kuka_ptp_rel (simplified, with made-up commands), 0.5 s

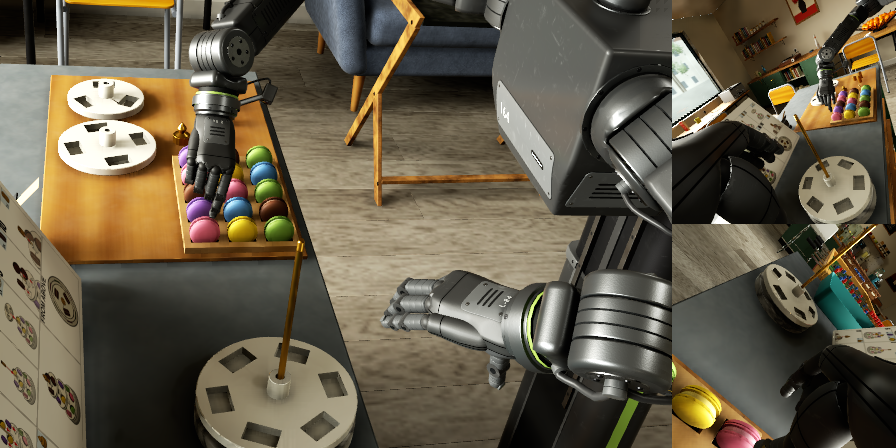R joints 87 50 -109 101 112 -39 -57, 489 -137 93, 11 0 -99, 2 100 0, 28, tips 13 11 105, 13 68 105, 5 37 62, -8 34 56, -18 33 50. L joints -49 69 69 114 128 -80 -34, 336 375 298, -3 -36 -93, -66 71 -25, 81, tips 13 10 103, 18 -89 104, 3 -90 105, -11 -90 102, -24 -88 86. Torso joints 774. Base. Camera 616 906 804, -24 -79 -57, -97 19 14

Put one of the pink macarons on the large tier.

R: PTP_REL {A1 -1.30, A2 0.08, A3 0.38, A4 -0.71, A5 0.18, A6 0.32, A7 -2.07}
R: GRIP(28.5)
L: PTP_REL {A1 0.00, A2 -0.01, A3 0.02, A4 0.08, A5 -0.03, A6 0.02, A7 0.06}
